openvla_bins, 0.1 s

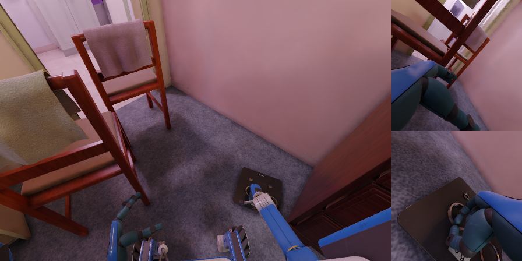R 295 357 908, -1 67 74, 28 -71 64, 1, tips 18 34 106, 19 55 108, 6 45 63. L -143 238 500, 71 -42 56, 69 56 -46, 96, tips 15 12 123, 21 -106 124, 4 -106 125. Base. Head -5 48. Camera 930, 0 -67 -74

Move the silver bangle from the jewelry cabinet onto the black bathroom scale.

128 128 128 128 128 128 37 128 125 129 128 133 129 128 127 131 128 128 128 128 128 128 255 128 128 128 128 128 128 128 128 128 128 128 128 128 128
